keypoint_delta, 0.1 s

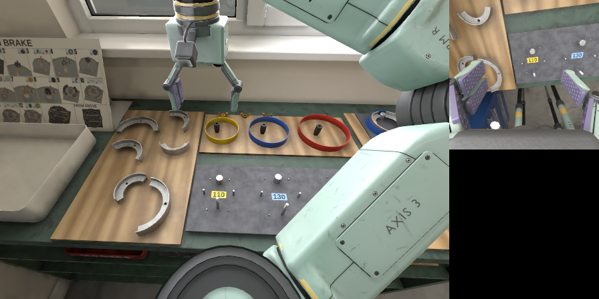R -38 232 332, 0 100 0, 99 0 -15, 103. Base. Camera 489, 0 74 67, 100 0 0

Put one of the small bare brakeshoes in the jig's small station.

R446536492536499504462499496 B500500500
